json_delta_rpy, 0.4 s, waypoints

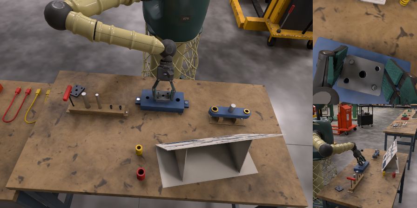R 628 -181 930, 54 -10 -84, -18 -98 0, 74. Camera 1292 -349 1744, -60 12 -79, 13 99 6

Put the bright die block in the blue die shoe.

{"arm": {"position": {"x": 0.2, "y": 0.7, "z": -4.6}, "rotation": {"roll": 0.2, "pitch": 0.0, "yaw": -0.2}, "grip": 0.57}}
